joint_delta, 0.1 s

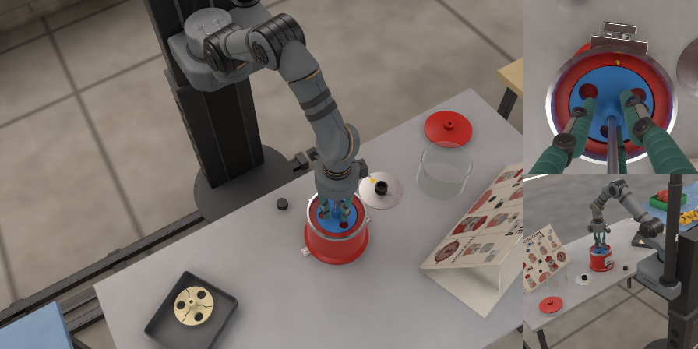R joints 3 -11 45 94 -12 48 -54, 619 51 139, 0 0 -100, -76 65 0, 35. Torso joints 809. Base. Camera 1151 -306 1305, -52 18 -83, 47 87 -11

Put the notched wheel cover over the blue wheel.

R500500487498495517495500 B500500500
